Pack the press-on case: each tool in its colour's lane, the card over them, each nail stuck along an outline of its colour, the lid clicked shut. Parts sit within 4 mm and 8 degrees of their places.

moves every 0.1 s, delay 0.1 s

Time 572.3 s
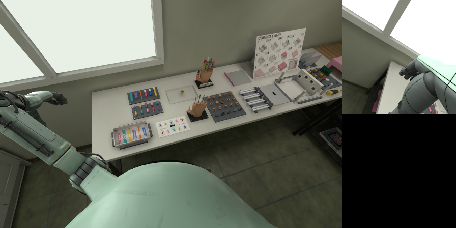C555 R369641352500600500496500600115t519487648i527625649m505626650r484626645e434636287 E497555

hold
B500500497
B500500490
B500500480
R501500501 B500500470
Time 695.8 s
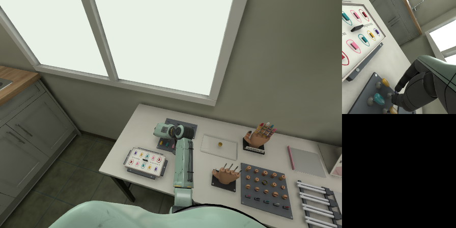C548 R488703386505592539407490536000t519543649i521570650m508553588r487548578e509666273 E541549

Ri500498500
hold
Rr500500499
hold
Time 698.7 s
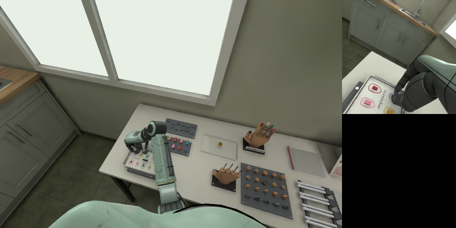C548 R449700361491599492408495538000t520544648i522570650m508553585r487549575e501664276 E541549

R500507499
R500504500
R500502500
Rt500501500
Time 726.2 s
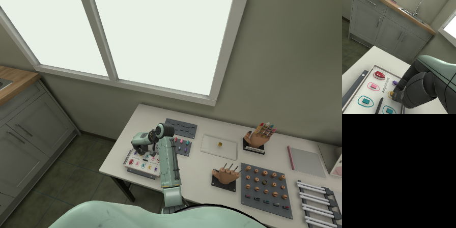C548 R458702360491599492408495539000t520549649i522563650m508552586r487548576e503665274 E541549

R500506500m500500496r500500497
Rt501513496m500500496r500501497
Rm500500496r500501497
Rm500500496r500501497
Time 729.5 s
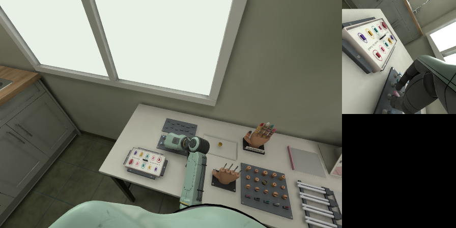C548 R503703369505592539407490536008t519537649i521575650m508553589r487548580e511669259 E541549

Rt500503500i500499500
Rt500506500i500495500
hold
Rt500506500i501495500
Rt500501499i501495500
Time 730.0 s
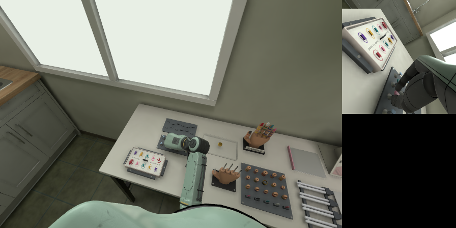C548 R503703369505592539407490536002t519541649i521572650m508553589r487548580e511669258 E541549

Rt500503499i500499500
Rt500504499i500498499m500500498r500501498
Rm500500497r500501497
Rm500500497
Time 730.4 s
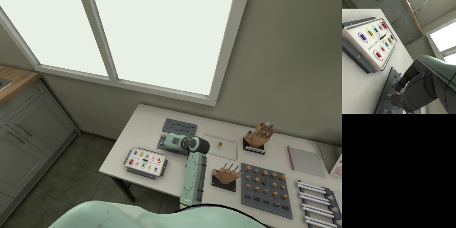C548 R503703369505592539407490536001t519542649i521570650m508553588r487549579e511669258 E541549

Rm500500497r500500498
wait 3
R500499500
R500497500
R500497500
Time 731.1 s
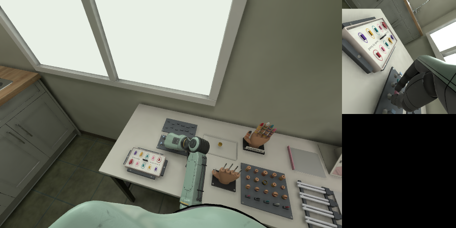C548 R503703369505592539407490536001t519542649i521571650m508553585r487549576e511669258 E541549

R500497500
R500495500
R498491499499501500500
R494489497497501501500
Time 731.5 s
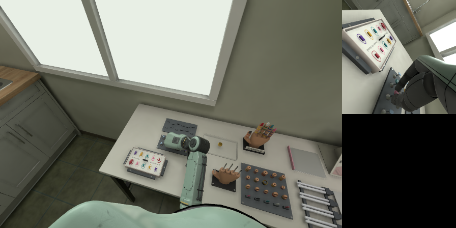C548 R503701369505592539407490536000t519542649i521571650m508553585r487549576e511669259 E541549

R482490492493500502500
R470493487490499503500
R461496482489499503500
R456498478489500503500
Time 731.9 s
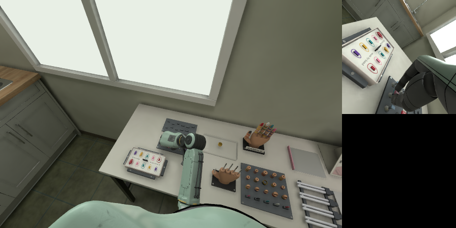C548 R495697365503595530407491537000t519543649i521571650m508553585r487549576e510668260 E541549

R453500477489500504500
R453500477488500504500
R453500477488499504500
R454500479489499504500
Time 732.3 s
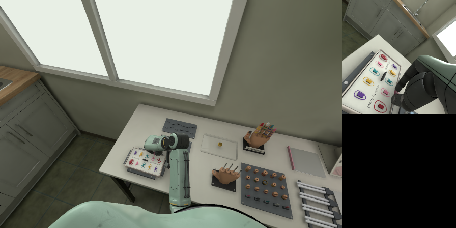C548 R475697355499599513408494538000t519543649i521571650m508553585r487549576e507669259 E541549

R459501481489500504500
R467502484489500504500
R479504490492500504500
R490506496495500503500
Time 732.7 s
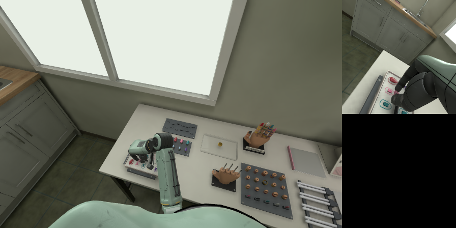C548 R456697345494600496408496539000t519543649i521571650m508553585r487549576e505668260 E541549

R496504499
R499501500
hold
hold
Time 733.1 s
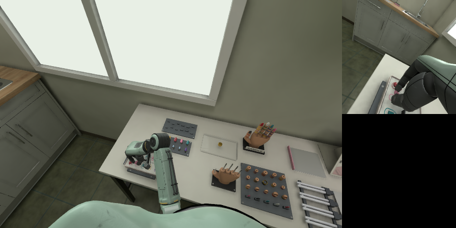C548 R453699344491599492408495539000t519543649i521571650m508553585r487549576e504668261 E541549

R501504500
R502508499500499500500
R501507499
R500504500
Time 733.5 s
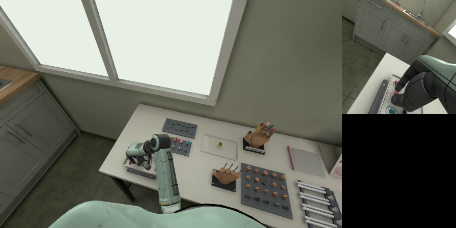C548 R454701344491599492408495538000t519543649i521571650m508553585r487549576e504668260 E541549

hold
Rt501502499r500500499
Rt500501500i500499500
Rt500499500i500501500r500500501
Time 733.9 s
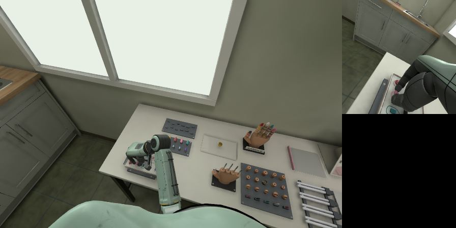C548 R454702344491599492408495538000t519542649i521571650m508553585r487549576e504668260 E541549

Rr500500501
Rt500499500i500501500
Rt500499500i500502500
Rt500497500i499503500
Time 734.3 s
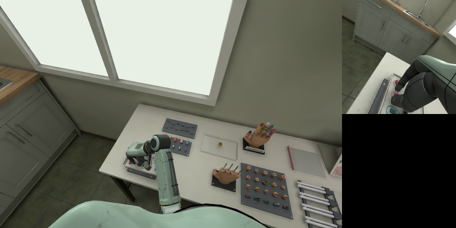C548 R454702344491599492408495538002t519541649i521572650m508553585r487549577e504668260 E541549

Rt500496500i499503500m500500501
Rm500500502r500500502
Rm500500503
Rr500500502
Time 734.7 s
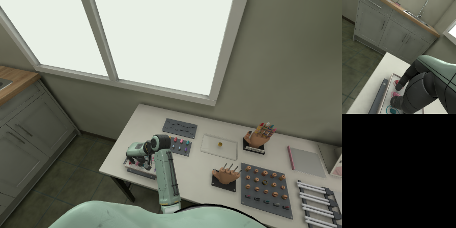C548 R454702344491599492408495538007t519537649i521575650m508553586r487549578e504668260 E541549

Rt500500499m500500502
Ri500499500m500500502r500500501
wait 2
R500498499
R500497500t500501501i500497500
R500497504500501500500t501504500i501494500
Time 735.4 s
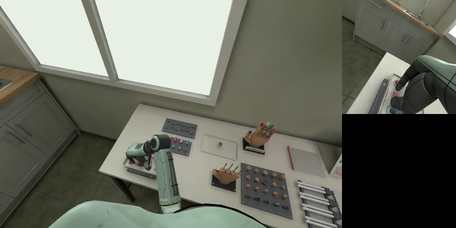C548 R454702344491599492408495538007t519537648i521574650m508553590r487549579e504668260 E541549

R501498507i501494500
R501499505500501500500t500506500
hold
Rt500501500i500498499
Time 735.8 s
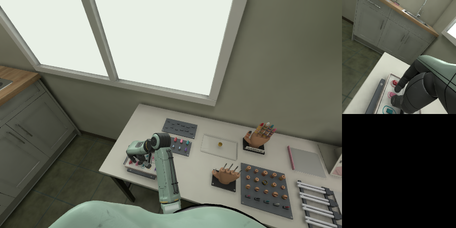C548 R454701346491599491408495539000t520541649i522568651m508553590r487549579e504668262 E541549

Rt500504498i501492498m500500498r500500499
Rt500503500i500497500m499500500r500499500
Rt500504500i500497501
Ri500499501m500500501r500500501
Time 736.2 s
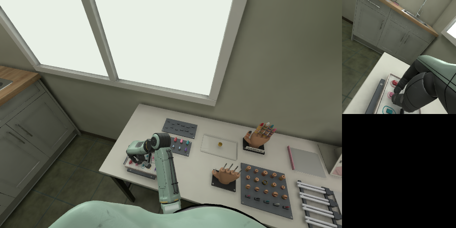C548 R454701346491599492408495540000t520545648i522563649m508553588r487549579e504668262 E541549

Rt500504500
R500502500t500502500i501496499
R500505500t500507498i501491497m500500498r500500498
R500505500m500500496r500500496
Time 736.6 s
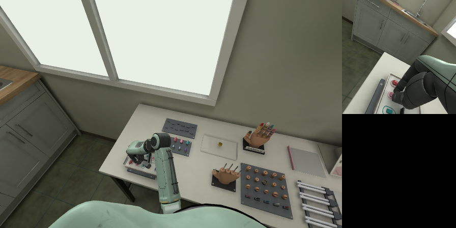C548 R454701346491599492408495539000t520547649i522563651m508553589r487549580e504668262 E541549

R500504500i501493498
R500506500t501511496i502489496m500500496r500500496
R500506500t501513495i502486495m500500496r500500497
R500506500m500500496r500500497
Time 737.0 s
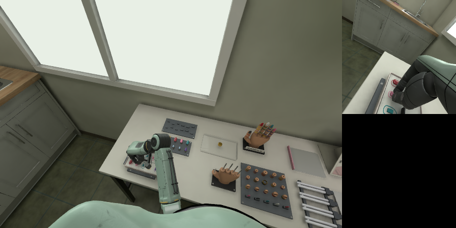C548 R454702346491599492408495539000t520548648i522562650m508553585r487549575e504668262 E541549

Rt501513496m500500496r500500497
Rm500500496r500501497
hold
Rm500500497r500501497
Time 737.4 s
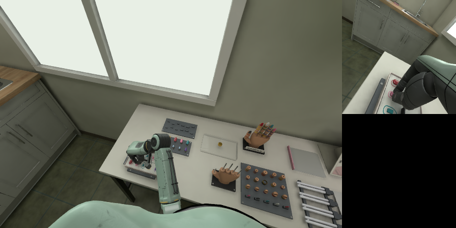C548 R453702346491599492408495539000t519548649i522561650m508553579r487549571e504668262 E541549

R500500500502500499500
R502494500504500499500i502488496m500501498r500501498
R509489505507500498500t501507497i501494497m500500502r500500501
R519487511509500497500t500497499i499506500m500500507r500499507
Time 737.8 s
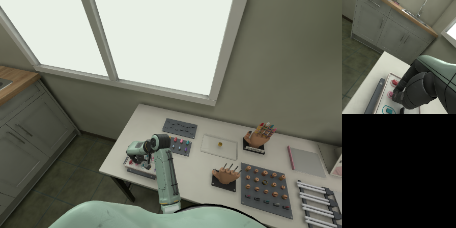C548 R454701346492600495408495539000t519548649i522561650m508553577r487550569e504668260 E541549

R530491517511500497500t500490500i498515501m500498510
R537496522511500497500t500491500i498515501m500499509r500499507
R539499525511500496500i498512500m500500506r500499505
R540500526511500496500i499505499
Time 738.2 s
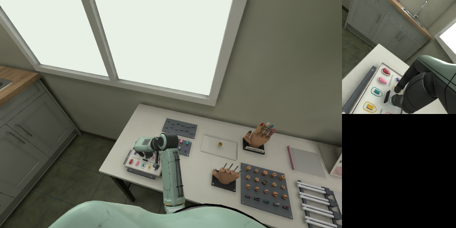C548 R466697354496599510408492538002t519540648i521571651m508552586r487549576e506669260 E541549

R540501524511500496500r500500502
R539501523512500496500
R534500521512500496500
R528501517511500496500
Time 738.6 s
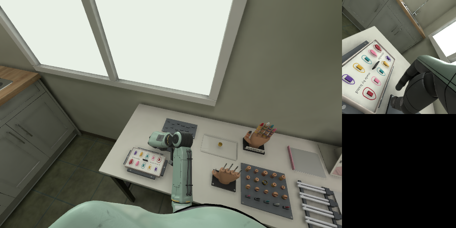C548 R486697367502596530407491536008t519537648i521575650m508553589r487548579e509668261 E541549

R519502512508500497500
R511503506505500498500
R505501503
hold
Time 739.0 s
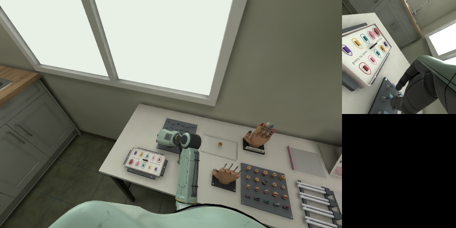C548 R494698372505592539407490535008t519537648i521575650m508553589r487548579e510668261 E541549

hold
hold
hold
R499505500
R499510500
